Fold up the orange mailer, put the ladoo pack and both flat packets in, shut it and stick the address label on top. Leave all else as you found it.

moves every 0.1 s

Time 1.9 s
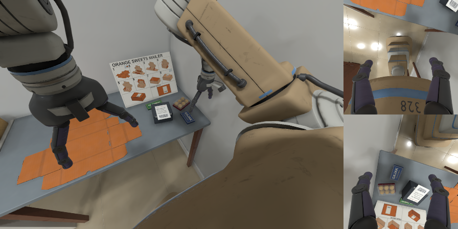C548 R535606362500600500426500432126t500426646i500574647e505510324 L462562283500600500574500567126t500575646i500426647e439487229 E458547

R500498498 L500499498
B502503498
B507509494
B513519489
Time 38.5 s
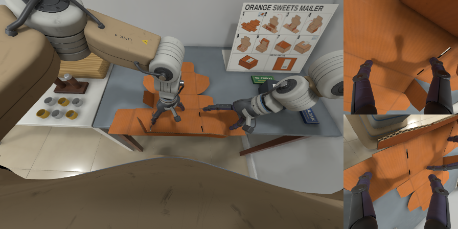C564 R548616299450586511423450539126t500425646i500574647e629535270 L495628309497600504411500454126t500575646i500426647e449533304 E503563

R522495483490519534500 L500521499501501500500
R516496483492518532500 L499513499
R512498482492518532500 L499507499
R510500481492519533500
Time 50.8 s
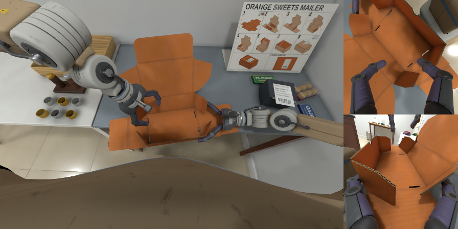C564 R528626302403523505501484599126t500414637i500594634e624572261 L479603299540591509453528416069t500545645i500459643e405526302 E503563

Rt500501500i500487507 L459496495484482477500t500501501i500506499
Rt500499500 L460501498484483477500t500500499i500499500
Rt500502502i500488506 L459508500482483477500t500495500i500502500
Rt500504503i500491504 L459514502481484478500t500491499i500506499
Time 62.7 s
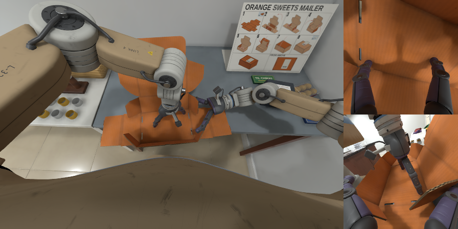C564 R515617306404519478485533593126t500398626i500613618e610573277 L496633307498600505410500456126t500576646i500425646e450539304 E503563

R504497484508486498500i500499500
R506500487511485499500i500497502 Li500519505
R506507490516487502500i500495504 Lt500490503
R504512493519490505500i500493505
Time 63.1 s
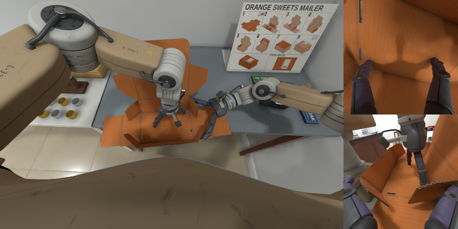C564 R519620301409524467470515594126t500398626i500611620e609568281 L496633307498600505410500456126t500576645i500426646e450539304 E503563

R500513495519493506500i500491506 Lt500489504
R497513497519495506500i500492505
R495515498520497506500i500493503
R492513496518502504500i500495501 Lt500488504i500517505
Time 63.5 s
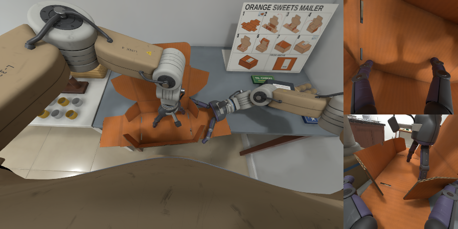C564 R520625302407524471467489594126t500398626i500608624e609570280 L496633307498600505411501455126t500576645i500427647e450539304 E503563

R487508494512508501500i500497499
R484503493507511500500i500498498 Lt500487504
R484501494503511501500i500499497
R486499495500508502500i500499497 Lt500487505
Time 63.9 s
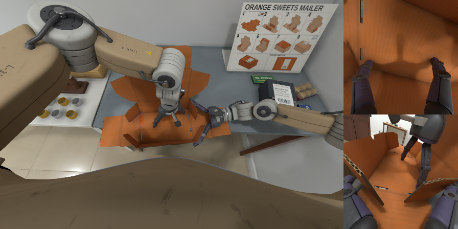C564 R515628301403524492486477596126t500398626i500610622e614575271 L496633307498600505411501455126t500576645i500427646e450539304 E503563

R489496496497504501500i500499496e500503498 Lt500486505i500517506
R492495497496501500500i500499497
R494494497496499499500i500499497 Li500517506
R495495497497498499500i500499497
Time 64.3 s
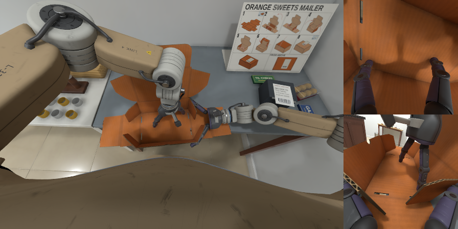C564 R514627300403523494490483598126t500398626i500612619e615576269 L496632307498600505411501455126t500576646i500426647e450539305 E503563

Ri500499497 Lt500486504
Ri500498497 Li500516505
Ri500498498
Ri500498498
Rt500512510i500492507 Lt500485504i500516504
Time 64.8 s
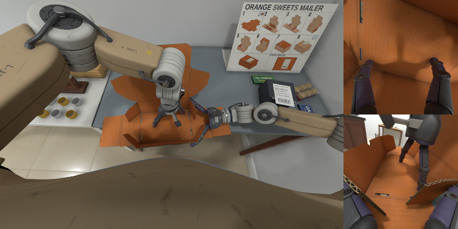C564 R514626300403523494490484598126t500398626i500613618e615576269 L496632307498600505411501455126t500575646i500426647e450539305 E503563

Ri500490509
Rt500499499i500489511 Lt500485505
Rt500497496i500487511
Rt500498497i500488510
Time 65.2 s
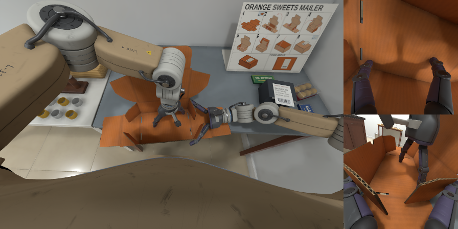C564 R514626301403523495491483598126t500402629i500608624e615576269 L496632307498600505411500455126t500575646i500427647e449539305 E503563

Rt500501501i500488510
Ri500490508 Li500514504
Rt500501501i500490507
R494499496i500491507
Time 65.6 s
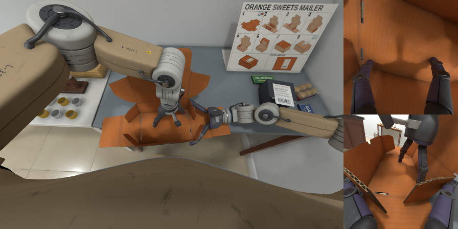C564 R514626301403523496491483598126t500402629i500605627e616576269 L496632307498600505411500455126t500574646i500428647e449539305 E503563

Ri500492505 Li500513504
Lt500487504
Rt500501501i500494505 Li500513504
Ri500497503 Li500512504
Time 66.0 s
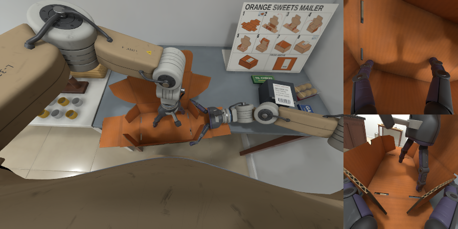C564 R514626301403523494490483598126t500403630i500601629e616576269 L496632307498600505411500455126t500574646i500428647e450539305 E503563

Rt500502501
Rt500501501 Lt500488504
Ri500494505 Li500512504
Li500511504
Lt500489504
R498499498500499499500
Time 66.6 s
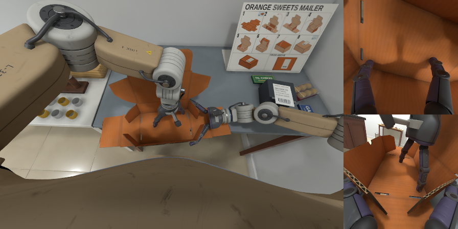C564 R514626301403524494490483598126t500403630i500603628e616576270 L496632307498600505411500455126t500574646i500427647e450539305 E503563

R499499499
R499499499500499500500t500503502i500492506 Lt500490503i500510503
R500499500
R501499500500500500500i500494505 Lt500491503
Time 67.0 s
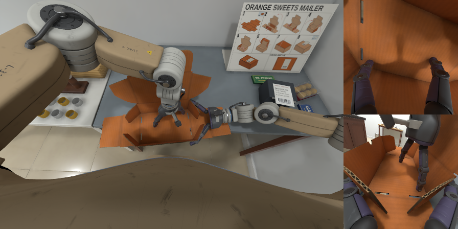C564 R515626301403523494490483598126t500405631i500601630e616575269 L496632307498600505411500455126t500574646i500427647e450539305 E503563

R502499500t500503502i500495504 Li500509504
R502499500
R502499500500500499500 Lt500492503i500509503
Ri500496503
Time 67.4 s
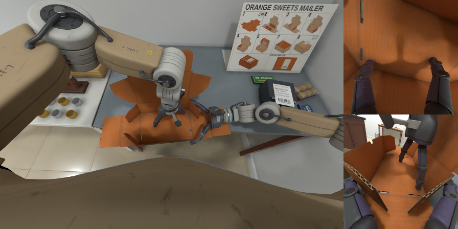C564 R516626301403524494490483598126t500406632i500599631e617575269 L496632307498600505411500455126t500574647i500427648e450539305 E503563

Li500508503
Lt500492503i500508503
Lt500493502i500507502
hold
Rt500502501
Li500506502
hold
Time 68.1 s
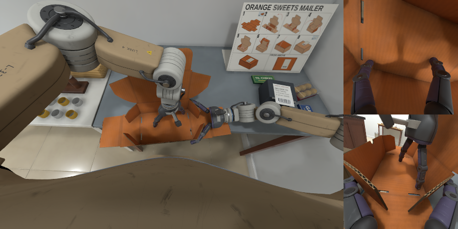C564 R516626301403524494490483598126t500407633i500599631e617575269 L496632307498600505411501455126t500574646i500428647e450539305 E503563

Rt500502501i500495503 Lt500494502
Rt500502502i500494504 Li500505502
Rt500503502i500494504
Rt500505503i500492505 Lt500494503
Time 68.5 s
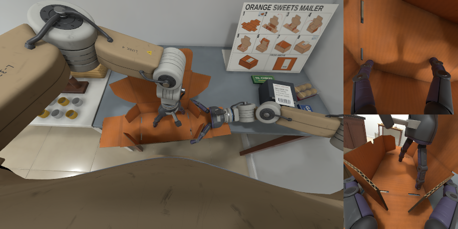C564 R516626301403524494490483598126t500408633i500598631e617575269 L496632307498600505411501455126t500574646i500427647e450539305 E503563

Rt500506504i500491506
Rt500506504i500490506 Li500504502
Rt500506504i500489507
Rt500506504i500487507 Lt500495502i500503502
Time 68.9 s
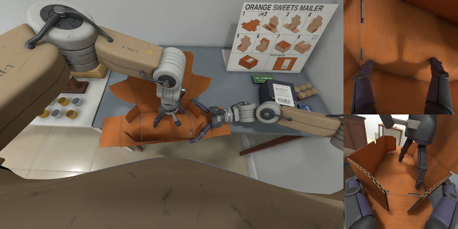C564 R516626301403524494490483598126t500412636i500594634e617575269 L496632307498600505411500455126t500574647i500427647e450539305 E503563

Rt500507504i500486507 Li500503501
R498500499t500508504i500485507 Lt500496501
Rt500509504i500485507 Li500503501
Rt500508504
